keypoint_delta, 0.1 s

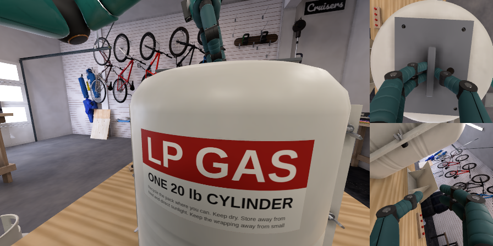R 452 169 199, -66 0 75, 28 -93 24, 30, tips 0 -24 145, 12 23 146, -12 23 147. L 66 -75 260, 25 97 -3, -28 4 -96, 7, tips 0 11 145, 12 -13 146, -12 -13 146. Base. Head 34 9. Camera 1069, 0 15 99, 100 0 0

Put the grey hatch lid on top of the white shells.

R500500500501495501499504499t500500500i500500500m500500500 L498497501503501506499501492t500472484i500525487m500525488 B500500500 E500500
